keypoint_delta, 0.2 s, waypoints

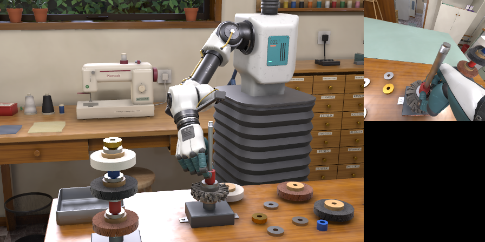R 73 434 1112, 40 91 -7, -17 0 -98, 11, tips 17 28 106, 18 64 107, 6 44 69, -10 40 61, -21 39 55. Base. Camera 551, 0 25 97, 100 0 0

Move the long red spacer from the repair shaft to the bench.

R500499500498500490502500511t500511495i502488494m500500497r500501497l500500499 B500500500
